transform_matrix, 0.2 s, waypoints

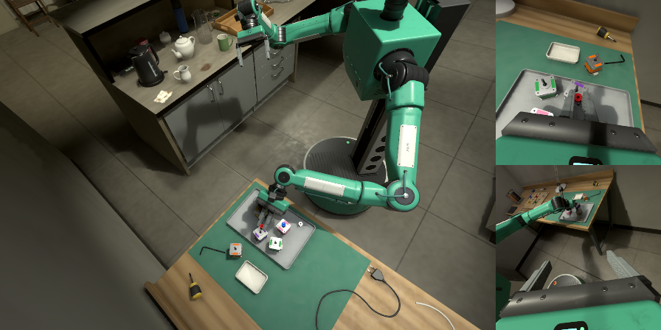R 576 -14 1156, -3 77 -64, 95 -17 -25, 110. L 617 602 868, 47 58 -66, 77 -64 -1, 15. Camera 608 938 1735, 4 -58 -81, -99 6 -10
right matrix: 0.299 0.954 -0.025 0.576 0.614 -0.172 0.770 -0.014 0.730 -0.246 -0.637 1.156; gripper: 0.110
left matrix: 0.425 0.771 0.474 0.617 0.506 -0.637 0.582 0.602 0.751 -0.008 -0.661 0.868; gripper: 0.015

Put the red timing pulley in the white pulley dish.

right matrix: 0.298 0.954 -0.024 0.576 0.613 -0.172 0.771 -0.014 0.731 -0.245 -0.637 1.156
left matrix: 0.425 0.771 0.474 0.617 0.506 -0.636 0.582 0.602 0.751 -0.008 -0.660 0.868; gripper: 0.000
